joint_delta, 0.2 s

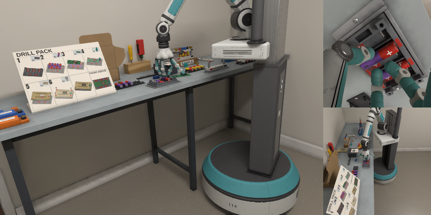R joints -39 26 119 0 35 -30, 412 289 874, 0 0 -100, 34 94 0, 22, tips 0 -20 146, 111 -36 130, 11 15 147, -11 15 147, -111 -36 131. Torso joints 668. Base. Camera -370 1470 1183, 54 -77 -34, -83 -55 -8

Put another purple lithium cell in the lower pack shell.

R500500500500500500492t500504501i501500499m498497500r502497500l498499498 B500500500
